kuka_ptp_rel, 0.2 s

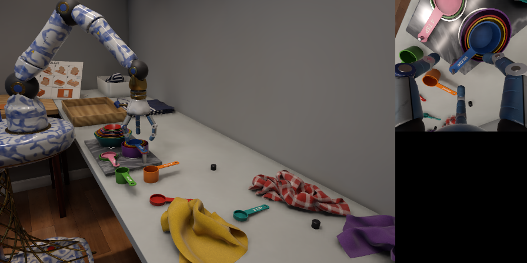R joints 17 30 -24 105 15 48 -62, 423 -264 120, -1 0 -100, 97 24 -1, 87, tips 0 -51 147, 45 26 147, -44 26 147. Torso joints 578. Base. Camera 65 -1258 503, 50 80 -33, 85 -52 4

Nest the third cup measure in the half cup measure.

PTP_REL {A1 7.83, A2 4.11, A3 1.63, A4 -7.78, A5 0.08, A6 3.58, A7 -9.58}
GRIP(86.9)
